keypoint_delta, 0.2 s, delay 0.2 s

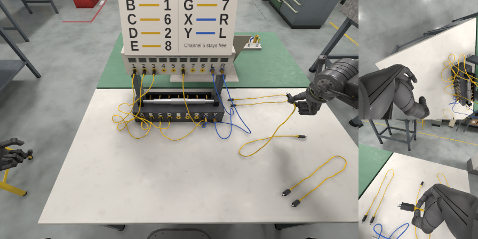R 396 438 404, -39 79 48, 87 49 -10, 0, tips 13 30 90, 16 42 91, 5 38 52, -9 36 47, -18 35 42. L -439 439 233, 92 16 36, 17 -98 0, 23, tips 14 -15 91, 14 -64 92, 6 -37 62, -8 -34 55, -18 -33 50. Base. Head 0 53. Camera 677, 0 80 61, 100 0 0

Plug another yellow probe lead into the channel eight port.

R409478534458467499460480500t503514492i503487491m500500500r500499500l501499501 L500500500500496500499505500t500501501i500500500m500500500r500500499l500500500 B500500500
